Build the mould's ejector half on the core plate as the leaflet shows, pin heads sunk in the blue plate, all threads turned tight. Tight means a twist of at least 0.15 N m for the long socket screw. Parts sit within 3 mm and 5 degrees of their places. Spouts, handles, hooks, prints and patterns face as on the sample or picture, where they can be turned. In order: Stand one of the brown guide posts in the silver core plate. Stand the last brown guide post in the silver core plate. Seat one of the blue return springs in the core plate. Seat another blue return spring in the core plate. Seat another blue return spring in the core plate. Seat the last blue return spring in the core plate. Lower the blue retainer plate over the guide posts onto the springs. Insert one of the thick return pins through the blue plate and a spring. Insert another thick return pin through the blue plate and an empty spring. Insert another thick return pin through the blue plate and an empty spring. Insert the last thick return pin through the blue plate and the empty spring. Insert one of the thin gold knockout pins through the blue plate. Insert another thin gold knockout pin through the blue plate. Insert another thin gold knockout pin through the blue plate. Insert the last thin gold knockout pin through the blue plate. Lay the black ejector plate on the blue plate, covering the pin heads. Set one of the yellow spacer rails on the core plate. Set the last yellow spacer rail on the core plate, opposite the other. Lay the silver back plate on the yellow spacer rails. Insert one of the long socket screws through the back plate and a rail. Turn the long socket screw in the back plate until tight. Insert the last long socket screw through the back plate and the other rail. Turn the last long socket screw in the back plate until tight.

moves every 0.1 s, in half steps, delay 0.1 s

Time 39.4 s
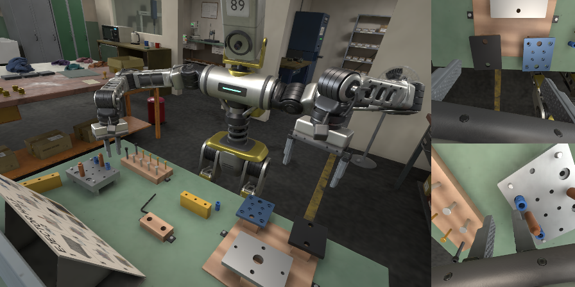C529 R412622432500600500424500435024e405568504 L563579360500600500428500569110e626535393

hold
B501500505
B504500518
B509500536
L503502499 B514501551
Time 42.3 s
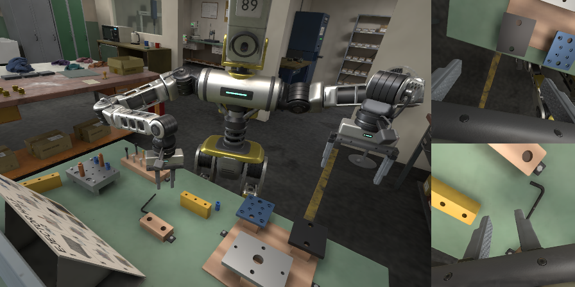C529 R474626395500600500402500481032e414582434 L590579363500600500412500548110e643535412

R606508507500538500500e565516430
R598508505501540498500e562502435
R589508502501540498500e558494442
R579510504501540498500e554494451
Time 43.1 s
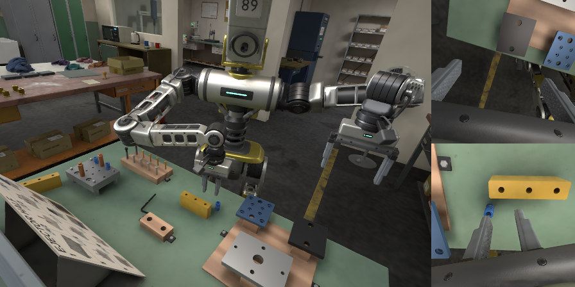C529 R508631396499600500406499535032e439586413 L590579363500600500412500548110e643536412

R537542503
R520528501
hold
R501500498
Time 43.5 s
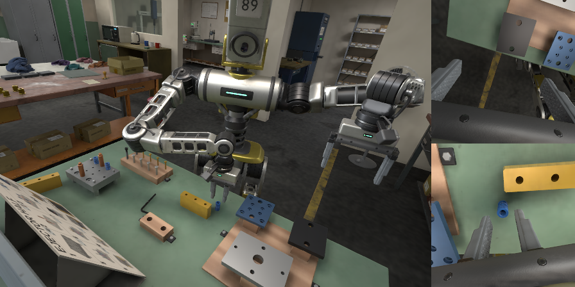C529 R513637397500600500407500537032e444590413 L590579363500600500412500548110e643536412

hold
R500502500
R500516500
R500530500
R500536500
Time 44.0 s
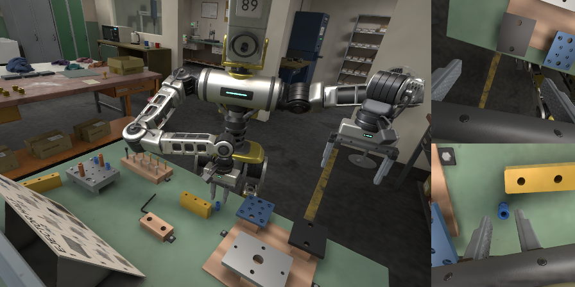C529 R513640397500600500407500537032e444591414 L590579363500600500412500548110e643536412

R500534500
R500522500
hold
hold
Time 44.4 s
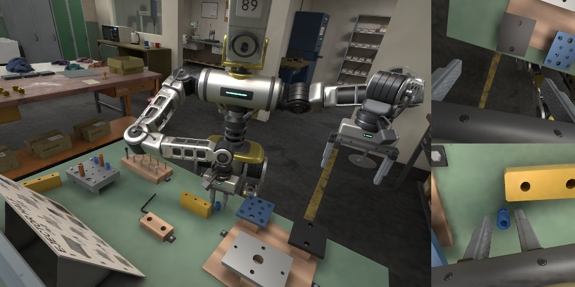C529 R513645397500600500407500537032e444593415 L590579363500600500412500548110e643536412

R500500500501500498468
hold
hold
hold
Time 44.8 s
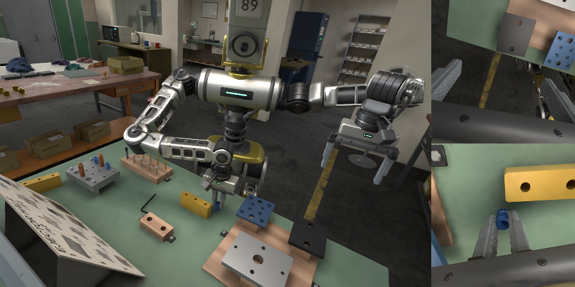C529 R513645397501600500407501537016e443593415 L590579363500600500412500548110e643536412

R500494500
R498468499500504500500
R493440501500510500500
R473422504501520503500
R451418509501532503500e455446495
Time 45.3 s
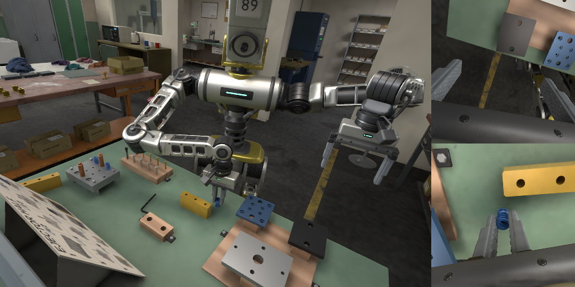C529 R512636397501600500409501542016e441589414 L590579363500600500412500548110e643536412

R429430511500538500500e428428509
R414448515500538500500e417432527
R402466517502538501500
R393474517502536501500
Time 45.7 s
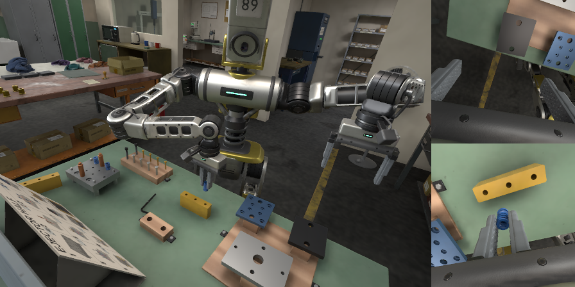C529 R497623399500600499424501565016e425577419 L590579363500600500412500548110e643536412

R390476518502534501500
R389476520500534500500
R390478518500534500500
R390478518502534501500
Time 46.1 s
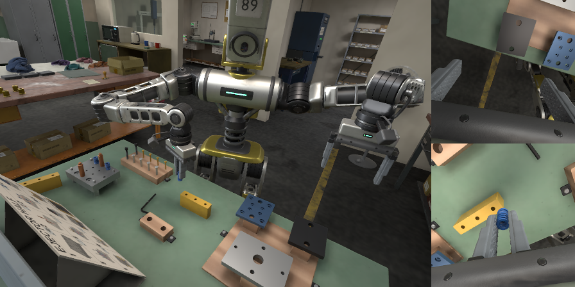C529 R473618403501600500443501582016e408571439 L590579363500600500412500548110e643536412

R390476518502534501500
R392476519500534500500
R393478517499536502500
R393478516499538502500
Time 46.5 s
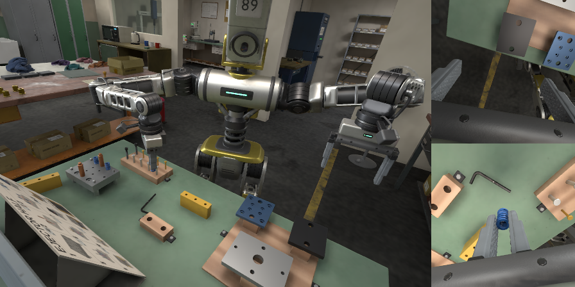C529 R450613407501600500466500594016e399564461 L590579363500600500412500548110e643536412

R395478516502538501500
R395478516502538501500
R397478517500538500500
R397478517500540500500
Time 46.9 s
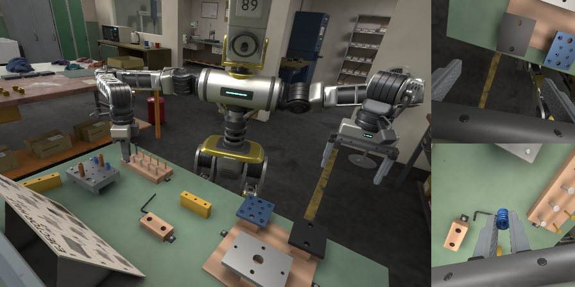C529 R427608411500600500493500600016e398558478 L590579363500600500412500548110e643536412

R397478517499540502500
R397480517499538502500
R401486515500538500500
R407496516502538501500
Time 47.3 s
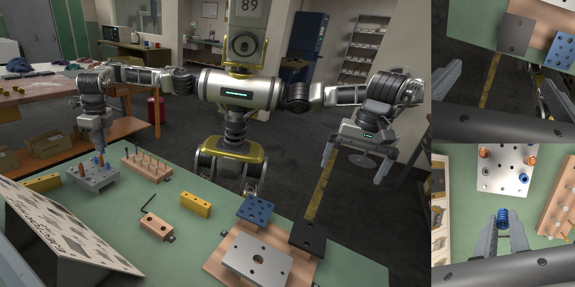C529 R406603414501600499522501598016e399555487 L590579363500600500412500548110e643536412

R419512513502540501500
R429526511501538503500
R444546510499524502500
R455560509500512500500
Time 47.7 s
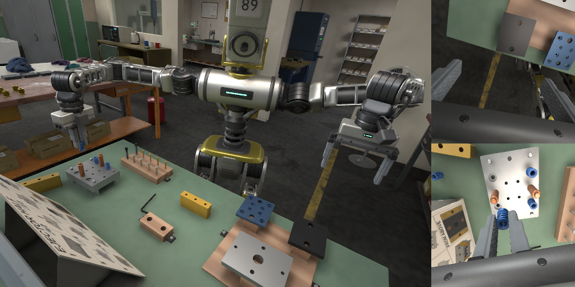C529 R389607417500600500548500588016e399555488 L590579363500600500412500548110e643536412

R466572505
R479578503
R488574501
R496562500
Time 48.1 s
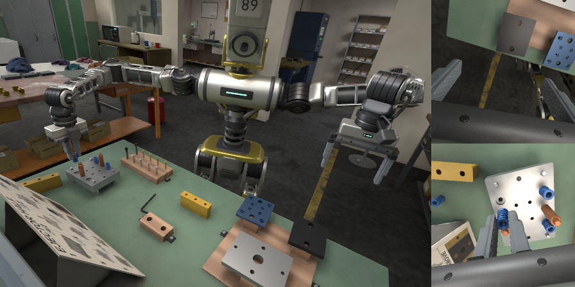C529 R383622418500600500550499586016e399556487 L590579363500600500412500548110e643536412

R500536500
R500512500
hold
hold
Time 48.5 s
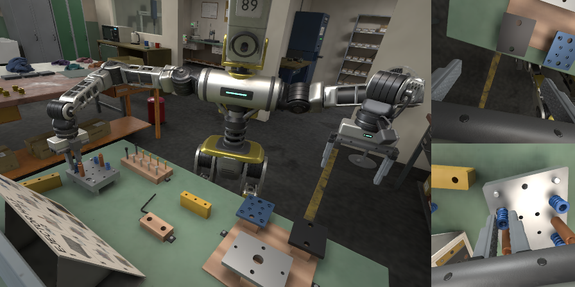C529 R382629418500600500550500586016e399557486 L590579363500600500412500548110e643536412

R499502497
R500504496
hold
R501502498
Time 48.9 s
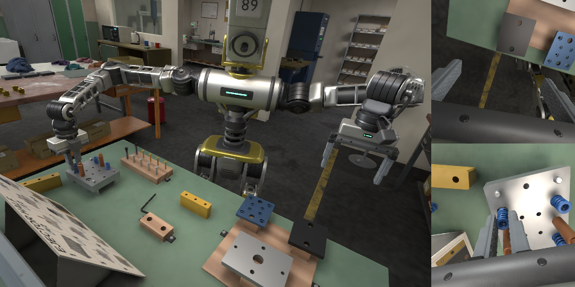C529 R382630418500600500550500586016e399557486 L590579363500600500412500548110e643536412

R500510500
R500518500
R500514500
hold
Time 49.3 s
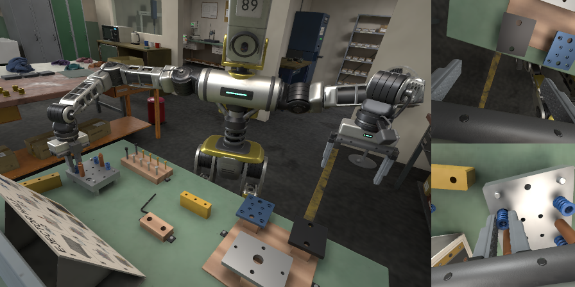C529 R382632417500600500550500587016e399558485 L590579363500600500412500548110e643536412

hold
R499500502500500500510
R499500502500500500508
hold
hold
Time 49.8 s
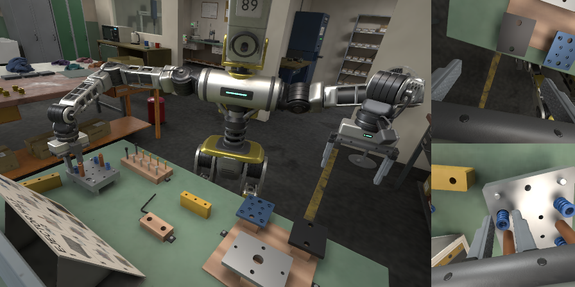C529 R382632418500600500550500587024e399558485 L590579363500600500412500548110e643536412

R500496500
R500472500
R497444496
R487424491
R471424483500502500508
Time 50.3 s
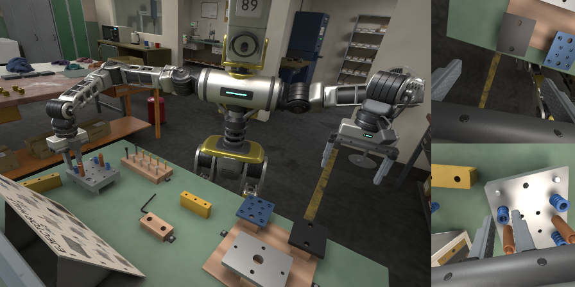C529 R382624417500600500550500587024e399556486 L590579363500600500412500548110e643536412

R447466468
R430516453
R431548438500502500500e497534413
R442556428
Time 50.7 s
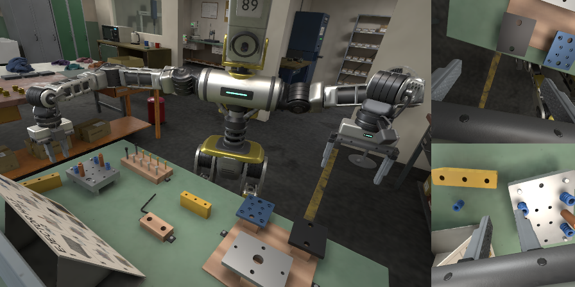C529 R370620410501600500551500586032e398562473 L590579363500600500412500548110e643536412

R456556419499502502500
R470558418
R482556435
R489552459
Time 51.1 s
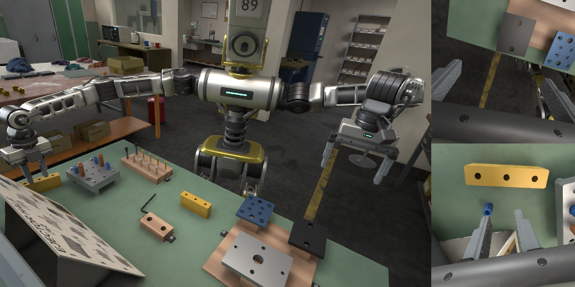C529 R362631393501600500552500585032e402569451 L590579363500600500412500548110e643536412

R494532481501502503500
R496512494
R498502499499500502500
hold
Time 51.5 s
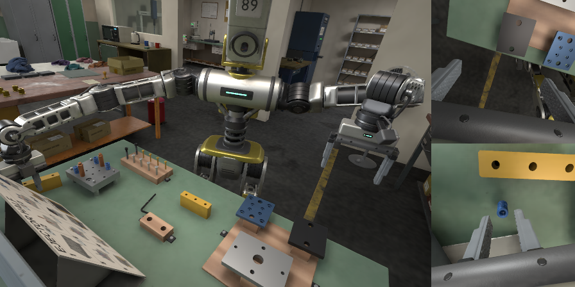C529 R361637390500600500553500585032e404571446 L590579363500600500412500548110e643536412

hold
R500516500
R500530500
R501538498
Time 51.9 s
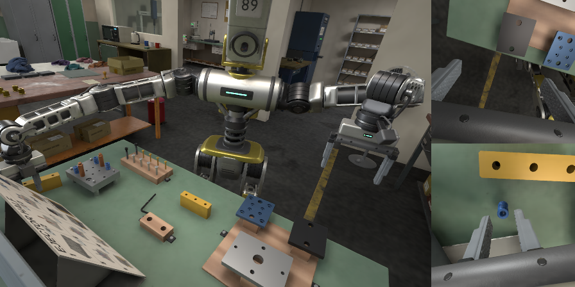C529 R361639390500600500553500585032e405572446 L590579363500600500412500548110e643536412

R500534500
R500522500
hold
hold
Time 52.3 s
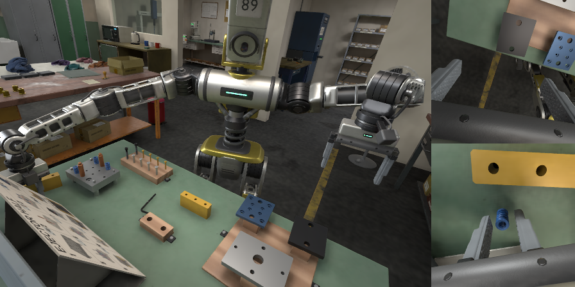C529 R361645390500600500553500585032e406574444 L590579363500600500412500548110e643536412

hold
R500500500500500500468
hold
hold
hold
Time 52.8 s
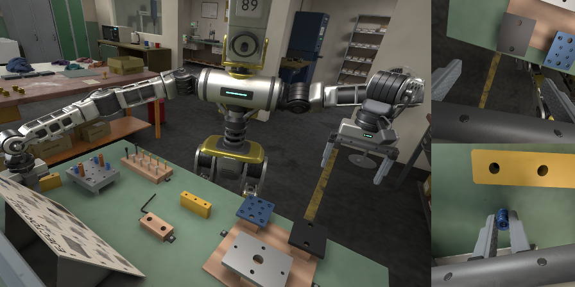C529 R361645390500600500553500585016e406574444 L590579363500600500412500548110e643536412

R500484500
R500458500500502500500
R502428501500506500500
R505406503500508500500
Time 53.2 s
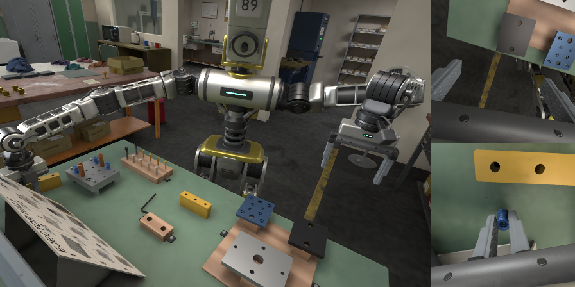C529 R361639390500600500554500584016e404571447 L590579363500600500412500548110e643536412

R511396505500510500500
R517396511500512500500
R537412521500514500500
R562440533501512498500
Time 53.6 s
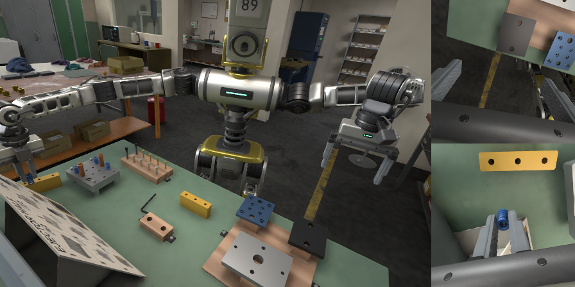C529 R364618391499600499560501580016e400563456 L590579363500600500412500548110e643535412

R581470543501512498500
R592494549501514498500
R595510551501516498500
R595520551501520498500
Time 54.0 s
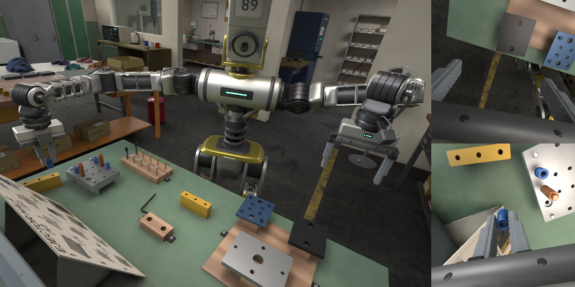C529 R381612401499600500568501573016e398560473 L590579363500600500412500548110e643535412

R579536542499520497500
R557556529499514497500
R534568517501508498500
R516568508501504498500
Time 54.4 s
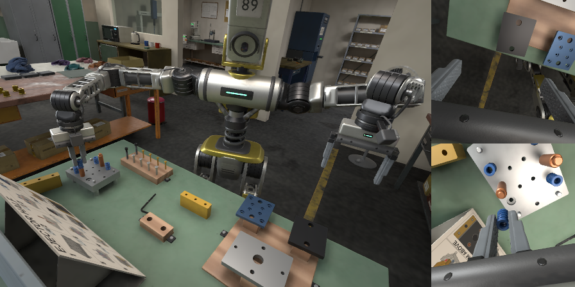C529 R395621408499600499576501565016e398559480 L590579363500600500412500548110e643535412

R507550504
R502522501
hold
hold
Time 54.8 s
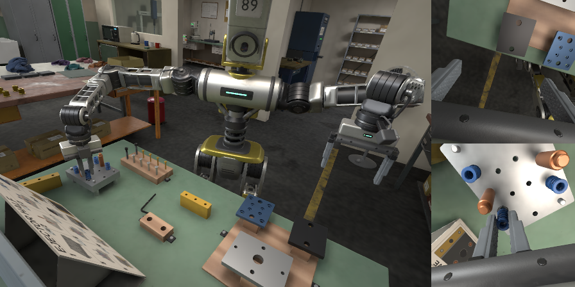C529 R397629409500600500577500564016e398560480 L590579363500600500412500548110e643535412

R500506500
R499514502
R499518502
R498516499
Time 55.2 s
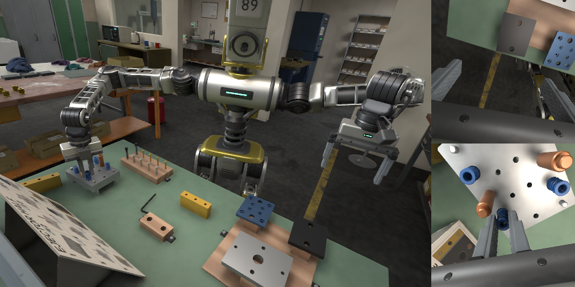C529 R397631409500600500577500564016e398560480 L590579363500600500412500548110e643536412

R500510500
hold
hold
R500502500500500500510
R500502500500500500508
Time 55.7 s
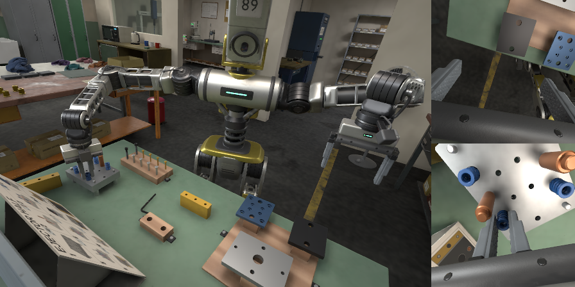C529 R397632409500600500577500564021e398561480 L590579363500600500412500548110e643536412

hold
hold
R500488500
R500468500
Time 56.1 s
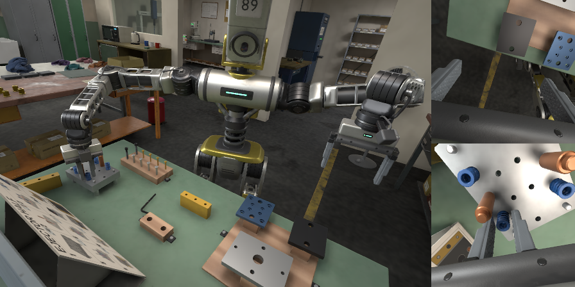C529 R397632409500600500577500564024e398561480 L590579363500600500412500548110e643536412

R505448503
R512436511
R520452517
R528490523
